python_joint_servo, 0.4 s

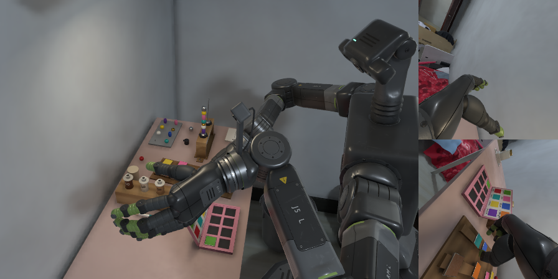R joints 77 30 -83 121 36 -58 -3, 469 30 45, 60 -3 -80, 5 100 0, 24, tips 15 20 124, 15 74 126, 6 44 74, -10 40 66, -22 39 60. L joints 14 94 32 133 40 -97 150, 445 468 417, 96 8 -25, 8 -100 1, 96, tips 15 12 123, 21 -106 124, 4 -106 125, -13 -107 122, -28 -104 102. Torso joints 183. Base. Camera 204 805 824, 27 -75 -60, -93 -36 3
right.servo_j([1.352, 0.530, -1.453, 2.105, 0.627, -1.012, -0.054])
right.gripper.move(0.024)
right.move_thumb(0.015, 0.020, 0.124)
right.move_index(0.015, 0.074, 0.126)
right.move_middle(0.006, 0.044, 0.074)
right.move_ring(-0.010, 0.040, 0.066)
right.move_little(-0.022, 0.039, 0.060)
left.servo_j([0.238, 1.649, 0.555, 2.326, 0.692, -1.693, 2.621])
left.gripper.move(0.096)
left.move_thumb(0.015, 0.012, 0.123)
left.move_index(0.021, -0.106, 0.124)
left.move_middle(0.004, -0.106, 0.125)
left.move_ring(-0.013, -0.107, 0.122)
left.move_little(-0.028, -0.104, 0.102)
torso.move(0.183)
base.move(0.000, 0.000, 0.000)

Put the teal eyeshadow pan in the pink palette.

right.servo_j([1.312, 0.530, -1.470, 2.086, 0.580, -0.985, -0.055])
right.move_thumb(0.015, 0.020, 0.125)
right.move_ring(-0.010, 0.041, 0.065)
right.move_little(-0.021, 0.040, 0.059)
